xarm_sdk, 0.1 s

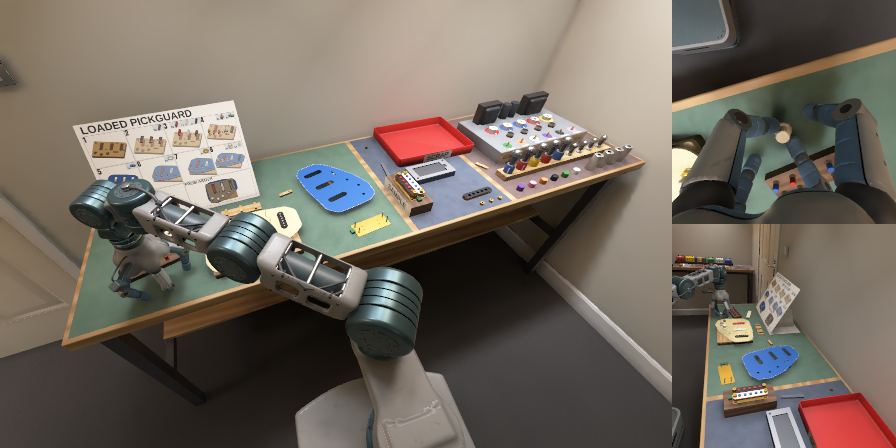R 501 476 20, -1 0 -100, 79 61 -1, 19, tips 0 -21 156, 47 0 158, 0 17 156, -61 0 157. Base. Head -13 47. Camera 18 145 647, 67 -16 -73, -23 -97 0
arm.set_servo_cartesian([501.4, 475.8, 19.8, -179.7, -0.1, 127.7])
arm.set_gripper_position(102)
arm.move_thumb(0.0, -20.9, 155.6)
arm.move_index(47.3, 0.0, 157.7)
arm.move_middle(0.0, 17.3, 156.5)
arm.move_ring(-61.4, 0.0, 157.0)
base.move(0.0, 0.0, 0.0)
head.move(-13.2, 46.6)

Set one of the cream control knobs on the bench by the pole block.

arm.set_gripper_position(143)
arm.move_thumb(0.0, -27.5, 156.6)
arm.move_index(47.6, 0.0, 157.7)
arm.move_middle(0.0, 19.7, 156.5)
arm.move_ring(-61.5, 0.0, 156.9)
base.move(0.1, 0.0, 0.0)
